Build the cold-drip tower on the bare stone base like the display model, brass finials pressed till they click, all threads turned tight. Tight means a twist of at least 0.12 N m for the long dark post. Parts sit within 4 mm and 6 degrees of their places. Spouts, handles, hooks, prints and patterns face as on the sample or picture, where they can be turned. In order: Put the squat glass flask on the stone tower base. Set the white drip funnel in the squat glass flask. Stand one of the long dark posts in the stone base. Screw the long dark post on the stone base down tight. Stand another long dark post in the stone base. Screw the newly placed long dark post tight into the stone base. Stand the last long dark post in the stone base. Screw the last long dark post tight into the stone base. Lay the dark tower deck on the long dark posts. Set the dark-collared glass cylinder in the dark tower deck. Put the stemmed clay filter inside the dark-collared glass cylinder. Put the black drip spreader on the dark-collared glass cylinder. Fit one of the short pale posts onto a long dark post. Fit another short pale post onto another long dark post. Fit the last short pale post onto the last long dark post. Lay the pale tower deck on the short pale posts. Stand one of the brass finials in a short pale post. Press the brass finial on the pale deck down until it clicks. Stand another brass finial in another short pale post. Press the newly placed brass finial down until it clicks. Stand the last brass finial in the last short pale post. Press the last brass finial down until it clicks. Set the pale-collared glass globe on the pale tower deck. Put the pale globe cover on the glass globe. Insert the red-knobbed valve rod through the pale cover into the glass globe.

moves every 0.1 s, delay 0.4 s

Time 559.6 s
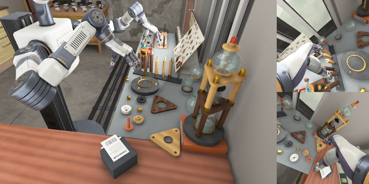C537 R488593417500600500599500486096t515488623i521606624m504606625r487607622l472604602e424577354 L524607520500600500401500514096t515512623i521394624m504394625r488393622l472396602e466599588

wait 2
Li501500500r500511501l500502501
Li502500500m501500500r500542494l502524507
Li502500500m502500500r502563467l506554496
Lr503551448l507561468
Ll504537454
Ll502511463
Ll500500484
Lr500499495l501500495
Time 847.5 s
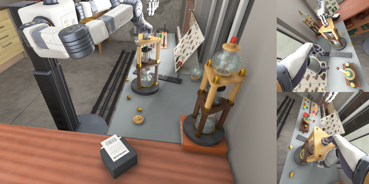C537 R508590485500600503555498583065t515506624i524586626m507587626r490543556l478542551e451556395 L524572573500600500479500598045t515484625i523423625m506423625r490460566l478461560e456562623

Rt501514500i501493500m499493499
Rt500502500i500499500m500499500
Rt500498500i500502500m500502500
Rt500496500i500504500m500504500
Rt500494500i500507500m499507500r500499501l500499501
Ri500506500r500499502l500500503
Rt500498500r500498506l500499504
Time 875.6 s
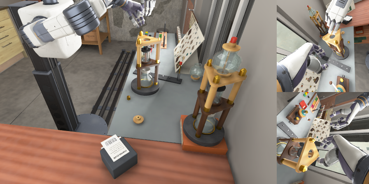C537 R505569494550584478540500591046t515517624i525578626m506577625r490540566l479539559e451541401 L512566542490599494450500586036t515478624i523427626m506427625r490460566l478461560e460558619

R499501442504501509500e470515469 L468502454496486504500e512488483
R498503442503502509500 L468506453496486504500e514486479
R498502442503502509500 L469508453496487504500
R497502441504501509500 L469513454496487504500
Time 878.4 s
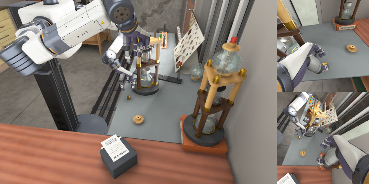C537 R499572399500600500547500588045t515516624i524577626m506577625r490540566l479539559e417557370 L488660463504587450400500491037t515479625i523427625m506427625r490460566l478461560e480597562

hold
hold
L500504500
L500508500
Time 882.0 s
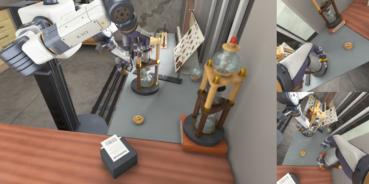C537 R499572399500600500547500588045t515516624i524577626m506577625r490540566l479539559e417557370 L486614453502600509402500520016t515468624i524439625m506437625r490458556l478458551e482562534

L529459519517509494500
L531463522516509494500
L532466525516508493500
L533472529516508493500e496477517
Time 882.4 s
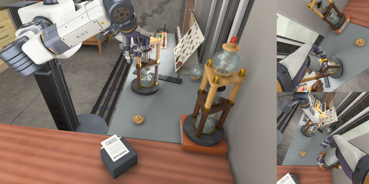C537 R499572399500600500547500588045t515516624i524577626m506577625r490540566l479539559e417557370 L495594458511594532405500531016t515468624i524439625m506437625r490458556l478458551e479547533

L534477531516508492500
L535483533516509492500
L535489535515509491500
L534496536514509491500
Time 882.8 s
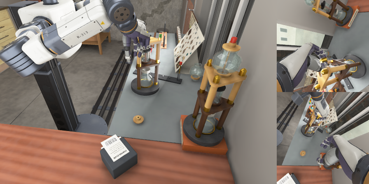C537 R499572399500600500547500588045t515516624i524577626m506577625r490540566l479539559e417557370 L509580469523583550409500542016t515468624i524439625m506437625r490458556l478458551e478538538

L533503536514508490500
L527511531514508491500
L519517523513507491500
L511518513509506494500t502482494i498509497m500509496r500499500
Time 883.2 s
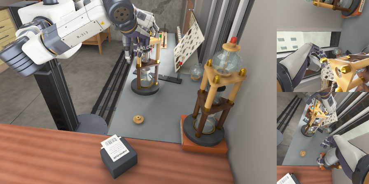C537 R499572399500600500547500588045t515516624i524577626m506577625r490540566l479539559e417557370 L523575483539568562415500553016t515468624i524439625m506437625r490458556l478458551e478534548

L504516505504503497500t502486496i498507498m500508497
L501510501
Lm500507497
Lt501485495
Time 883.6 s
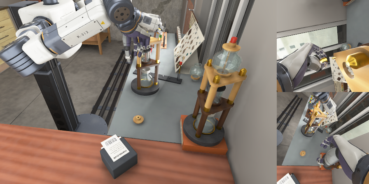C537 R499572399500600500547500588045t515516624i524577626m506577625r490540566l479539559e417557370 L533580493553550568421500562016t516468624i524438625m506437625r490458556l478458551e479536556

hold
hold
L500501500500500502500
L499503500499500505500
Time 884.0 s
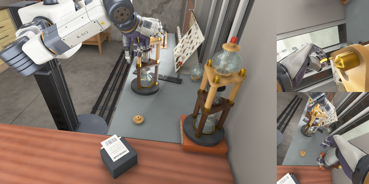C537 R499572399500600500547500588045t515516624i524577626m506577625r490540566l479539559e417557370 L533582493554550568421500562016t516469625i523438625m506437625r490457556l478458551e480537556

L499505500499500506500
L499506500
L500506500t500483494i499508497m500508497
L500506500t501479493i499510497m500509497
L500505499i499510496m500510496
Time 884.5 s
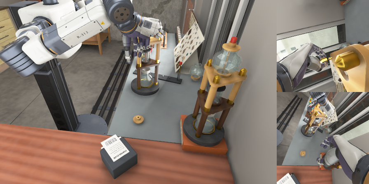C537 R499572399500600500547500588045t515516624i524577626m506577625r490540566l479539559e417557370 L532583493551553568421497562016t516469624i523438625m506437625r490457556l478458551e480538556

L500506498500500502500
L500505499
hold
hold
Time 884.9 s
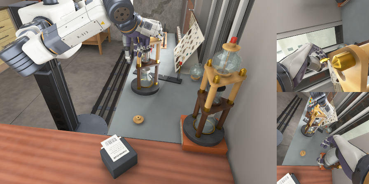C537 R499572399500600500547500588045t515516624i524577626m506577625r490540566l479539559e417557370 L532586493550554567422496562016t516468624i523439625m506437625r490457556l478458551e481539556

Lt501488497i499505499m499505498
L500502500t500499500i500501500m500501500
Lt500502500i500498500m500498500
Lt500503500i500496500m500496500
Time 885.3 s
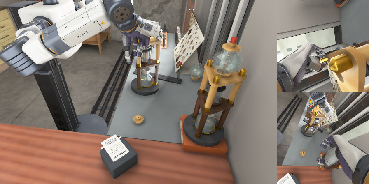C537 R499571399500600500547500588045t515516624i524577626m506577625r490540566l479539559e417557370 L532587493550555567422495562016t515469624i523439625m507437625r490457556l478458551e481540556

Lt500507499i501491500m500492500r500501502l500501501
Li501489501m500494500l500502504
Lt500504500i501489501r500502506l501503504
Li501489501r500501504l501501505
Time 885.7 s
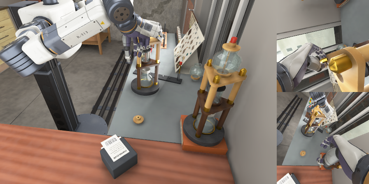C537 R499572399500600500547500588045t515516624i524577626m506577625r490540566l479539559e417557370 L532587493550555567422495562019t515471625i523439624m507436625r490457556l478458551e481540556

L501499500i501491501
L501494500i501498501r500500502l501500503
L500485500i500504500r500500502l501501502
L499477501i500505500r500500502l500500502
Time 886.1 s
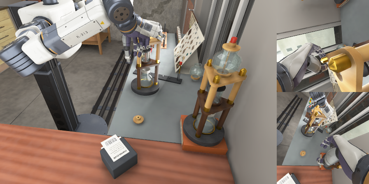C537 R498571399500600500547500588045t515516624i524577626m506577625r490540566l479539559e417557370 L532587493550555567422495562032t515477624i523431624m507429625r490459560l478461555e481540556

L498476504497500501500i500504500r500500502
L497483508491500504500r500500502l500500501
L496492511486500507500
L496497514484499509500
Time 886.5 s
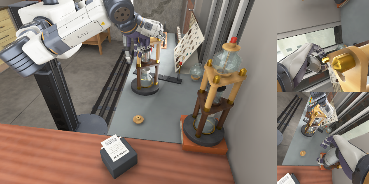C537 R499572399500600500547500588045t515516624i524577626m506577625r490540566l479539559e417557370 L532582493549555567422494562034t515477625i524428625m507429625r490459564l479461558e480538556

L496500513485499508500
L497503509490499506500
L498506504494500503500e499502511
L500509500
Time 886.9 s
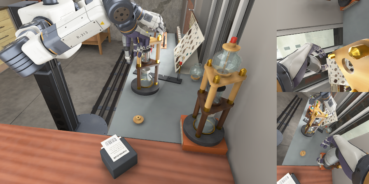C537 R499572399500600500547500588045t515516624i524577626m506577625r490540566l479539559e417557370 L531578496544569558422498562033t515477625i524430625m507429625r490459565l478461559e480537566

L501511500
L502515500
L503519501i501497501
L503521501i502495501
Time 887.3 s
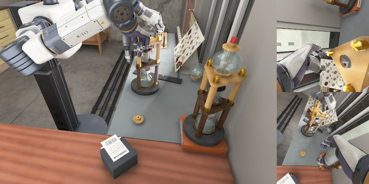C537 R499572399500600500547500588045t515516624i524577626m506577625r490540566l479539559e417557370 L530579499540577550421501562033t515477625i524431625m507429625r490459565l479461559e480539572

L503522501
Li503493502
Li504493503
Li505492503
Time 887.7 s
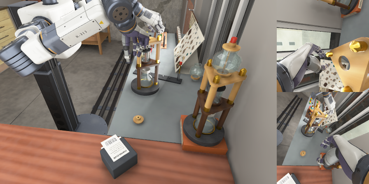C537 R498571400500600500547500588045t515516624i524577626m506577625r490540566l479539559e417557370 L530580498542576549422503562031t515477625i521434624m507429625r490459565l479461559e480540572

Li506491503
L504519502i507490503
L503510502
L501499502i508490503
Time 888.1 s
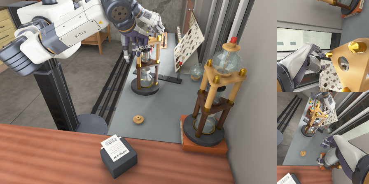C537 R497571399500600500547500588045t515516624i524577626m506577625r490540566l479539559e417557370 L530581498543576548422505562031t515477625i520433624m507429625r490459565l479461559e480541572

L501492502i508491502
L502487502i507493501
L502481510i504496500
L502476522i496504499e492488518
L504478538i494507499
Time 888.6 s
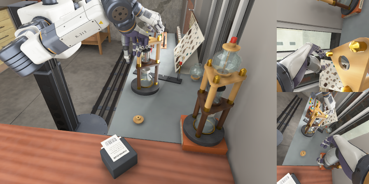C537 R498572399500600500547500588045t515516624i524577626m506577625r490540566l479539559e417557370 L529579498541577549422502562034t515477625i525428626m507429625r490459565l479461559e480539572

L506482549i495506499
L507487550
L507490543
L504493529
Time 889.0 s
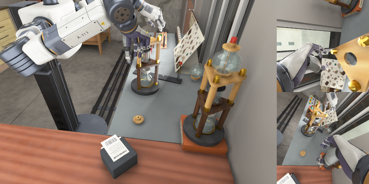C537 R498571399500600500547500588045t515516624i524577626m506577625r490540566l479539559e417557370 L531570506540577550422501562035t515477625i526426626m507429625r490459565l479461559e477536579

L502494517e492497514
L501497507e495496507
L501499503e498498502
hold
